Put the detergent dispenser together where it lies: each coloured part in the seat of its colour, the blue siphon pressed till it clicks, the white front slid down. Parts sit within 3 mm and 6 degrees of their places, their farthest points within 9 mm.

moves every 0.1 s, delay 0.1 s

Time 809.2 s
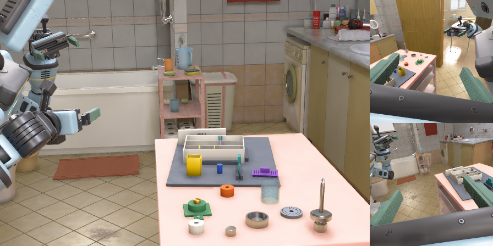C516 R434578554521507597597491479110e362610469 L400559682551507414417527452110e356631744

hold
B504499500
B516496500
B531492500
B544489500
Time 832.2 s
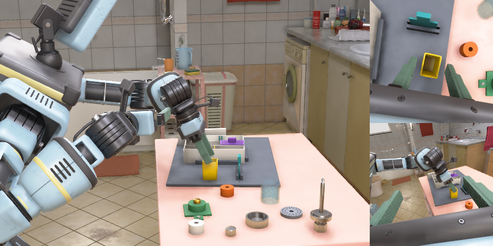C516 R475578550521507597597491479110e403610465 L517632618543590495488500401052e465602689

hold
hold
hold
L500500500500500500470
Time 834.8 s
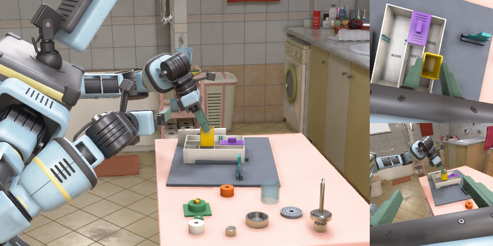C516 R475578550521507597597491479110e403610465 L516619655544590497495499400032e454598716

L499500500
L499502500
L499503500
L499505500
L500506500
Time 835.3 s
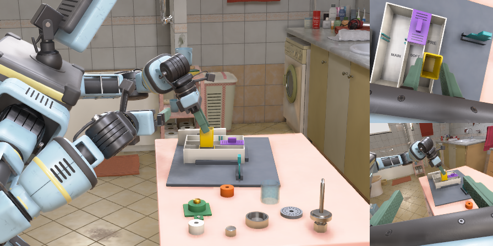C516 R475578550521507597597491479110e403610465 L516620655544590497495499400032e453598716

L500506500
L500505500
L500505500
L500505500
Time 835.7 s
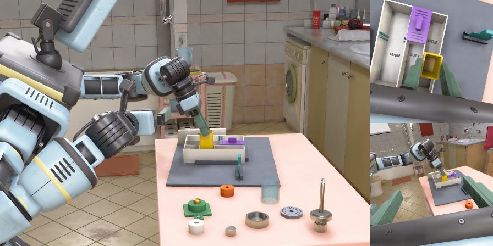C516 R475578550521507597597491479110e403610465 L516623655544590497495499400032e453600717

L500505500
L500506500
L500506500
L500506500
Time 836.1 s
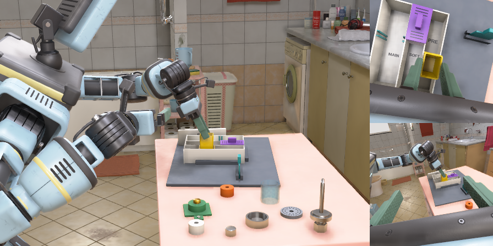C516 R475578550521507597597491479110e403610465 L516625655544590497495500400032e453601717

L499505500
L499505500
L500505500
L500506500
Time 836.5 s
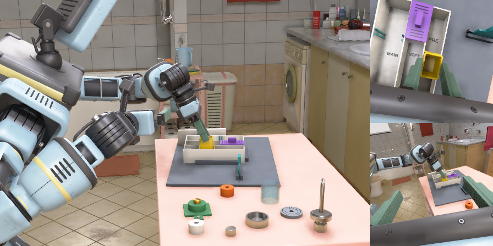C516 R475578550521507597597491479110e403610465 L516628655544590497495499400032e452602717

L500506500
L500506500
L500506500
L500505500
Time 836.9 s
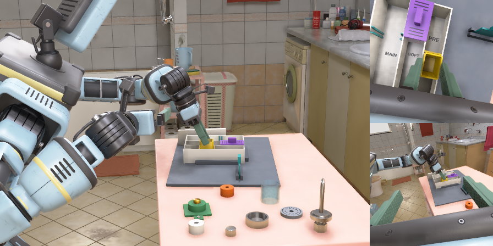C516 R475578550521507597597491479110e403610465 L516630655544590497495500400032e452603717

L500505500
L500504500
hold
hold
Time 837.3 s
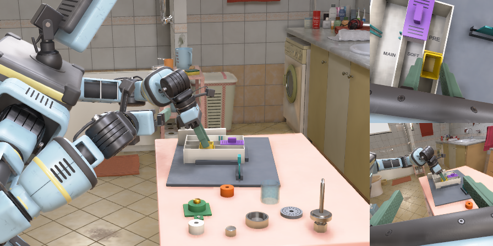C516 R475578550521507597597491479110e403610465 L516632655544590497495500400032e451605717

L500501500501500500514
hold
hold
hold
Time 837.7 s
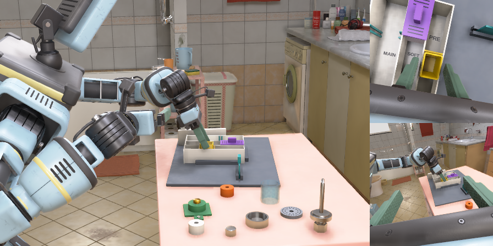C516 R475578550521507597597491479110e403610465 L516632655544590498495500400046e451605717

L500495499
L501487498
L506482492
L515483479500501499500
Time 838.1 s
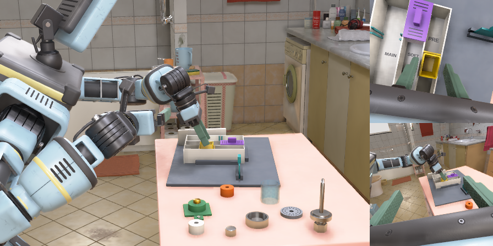C516 R475578550521507597597491479110e403610465 L516629654544590498495500400046e452603717

L523487468e521488469
L527491461500502499500e522488463
L529493459500502498500
L528495461500502498500
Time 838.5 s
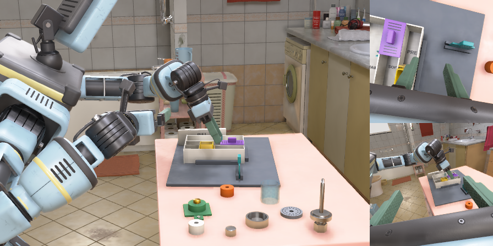C516 R475578550521507597597491479110e403610465 L527624640545589497493500400046e460598704

L525497464500502498500
L521500470500501498500
L516505478
L510509488
